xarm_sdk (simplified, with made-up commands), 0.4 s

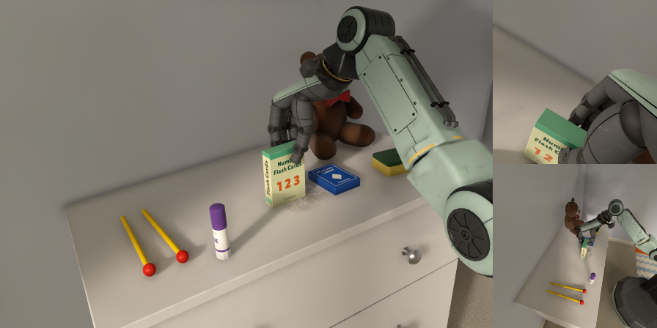R 505 -458 104, 13 16 -98, 76 -64 0, 22, tips 19 34 149, 27 75 150, 5 74 150, -16 69 145. Camera 346 253 431, 30 -85 -43, -95 -29 -9
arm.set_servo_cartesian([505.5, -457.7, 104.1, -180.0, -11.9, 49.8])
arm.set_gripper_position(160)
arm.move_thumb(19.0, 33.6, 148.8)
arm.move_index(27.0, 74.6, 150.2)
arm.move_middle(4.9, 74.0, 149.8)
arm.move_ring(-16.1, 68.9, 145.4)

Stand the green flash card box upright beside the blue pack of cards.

arm.set_servo_cartesian([505.9, -457.7, 103.3, -179.9, -11.8, 49.8])
arm.set_gripper_position(188)
arm.move_thumb(19.2, 30.8, 149.0)
arm.move_index(27.0, 75.7, 150.3)
arm.move_middle(4.9, 76.3, 150.0)
arm.move_ring(-16.1, 70.8, 145.5)
